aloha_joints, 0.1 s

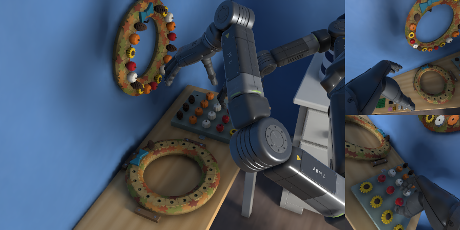R joints 53 95 -54 125 67 -47 35, 422 -386 90, 1 0 -100, 99 12 1, 42, tips 15 18 124, 24 76 125, 6 75 125, -10 40 66, -22 39 59. L joints 138 9 -79 70 88 -102 61, 500 -13 481, 0 0 -100, -100 0 0, 96, tips 15 12 123, 21 -106 124, 4 -106 125, -13 -107 122, -28 -104 102. Torso joints 191. Base. Camera 315 853 1139, 21 -72 -66, -97 -23 -5
[2.404, 0.156, -1.371, 1.227, 1.537, -1.778, 1.071, 1.00, 0.015, 0.012, 0.123, 0.021, -0.106, 0.124, 0.004, -0.106, 0.125, -0.013, -0.107, 0.122, -0.028, -0.104, 0.102, 0.921, 1.650, -0.940, 2.181, 1.161, -0.829, 0.604, 0.44, 0.015, 0.018, 0.124, 0.024, 0.076, 0.125, 0.006, 0.075, 0.125, -0.010, 0.040, 0.066, -0.022, 0.039, 0.059, 0.191, 0.000, 0.000, 0.000]

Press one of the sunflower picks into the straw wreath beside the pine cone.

[2.400, 0.157, -1.373, 1.230, 1.536, -1.775, 1.073, 1.00, 0.015, 0.012, 0.123, 0.021, -0.106, 0.124, 0.004, -0.106, 0.125, -0.013, -0.107, 0.122, -0.028, -0.104, 0.102, 0.947, 1.834, -1.082, 2.187, 1.321, -0.631, 0.400, 0.44, 0.015, 0.018, 0.124, 0.024, 0.076, 0.125, 0.006, 0.076, 0.125, -0.010, 0.040, 0.066, -0.021, 0.039, 0.059, 0.192, 0.000, 0.000, 0.000]
